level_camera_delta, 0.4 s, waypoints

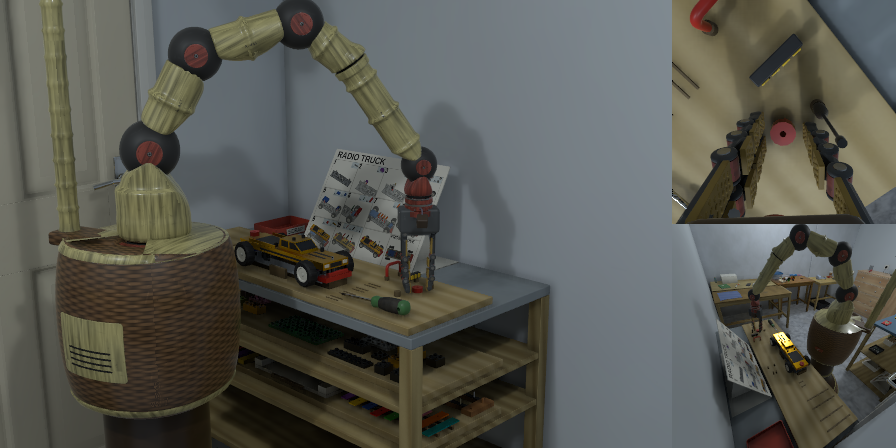R 182 653 2024, 0 100 0, 100 0 6, 38. Camera 697, 0 25 97, 100 1 0

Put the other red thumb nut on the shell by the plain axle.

R500503500500500500462
